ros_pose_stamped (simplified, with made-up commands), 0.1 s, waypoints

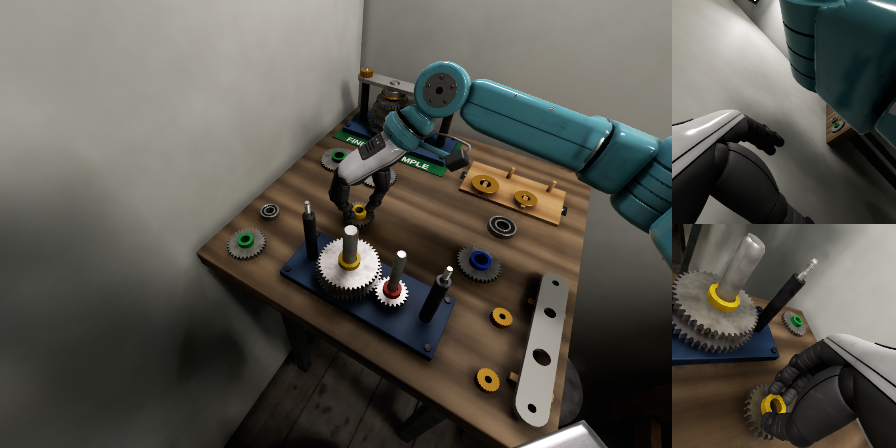R 525 -162 36, 0 0 -100, 13 99 0, 17, tips 15 30 124, 24 62 125, 6 63 125. L 152 360 206, 42 -23 -88, -77 42 -48, 96, tips 15 12 123, 21 -106 124, 4 -106 125. Base. Head -16 50. Camera 179 -21 432, 62 -18 -76, -27 -96 0
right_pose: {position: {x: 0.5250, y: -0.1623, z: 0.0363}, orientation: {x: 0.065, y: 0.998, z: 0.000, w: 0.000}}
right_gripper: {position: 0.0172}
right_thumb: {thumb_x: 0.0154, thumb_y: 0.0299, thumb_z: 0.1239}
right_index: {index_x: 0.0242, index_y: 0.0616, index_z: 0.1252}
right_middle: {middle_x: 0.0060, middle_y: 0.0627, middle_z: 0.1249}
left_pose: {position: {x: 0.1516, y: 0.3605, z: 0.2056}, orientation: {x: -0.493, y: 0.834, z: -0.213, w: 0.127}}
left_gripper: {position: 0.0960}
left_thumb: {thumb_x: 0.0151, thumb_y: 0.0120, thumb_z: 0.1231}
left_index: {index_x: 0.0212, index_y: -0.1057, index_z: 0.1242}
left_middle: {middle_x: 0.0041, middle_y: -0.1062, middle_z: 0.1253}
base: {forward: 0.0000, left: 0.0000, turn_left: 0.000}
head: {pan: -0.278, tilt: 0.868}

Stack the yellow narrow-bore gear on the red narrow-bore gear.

right_pose: {position: {x: 0.4876, y: -0.1609, z: 0.0955}, orientation: {x: 0.073, y: 0.997, z: 0.001, w: -0.001}}
right_gripper: {position: 0.0027}
right_thumb: {thumb_x: 0.0165, thumb_y: 0.0455, thumb_z: 0.1194}
right_index: {index_x: 0.0229, index_y: 0.0535, index_z: 0.1229}
right_middle: {middle_x: 0.0061, middle_y: 0.0537, middle_z: 0.1209}
left_pose: {position: {x: 0.1511, y: 0.3608, z: 0.2050}, orientation: {x: -0.497, y: 0.832, z: -0.211, w: 0.125}}
base: {forward: -0.0001, left: -0.0001, turn_left: 0.000}
head: {pan: -0.274, tilt: 0.869}
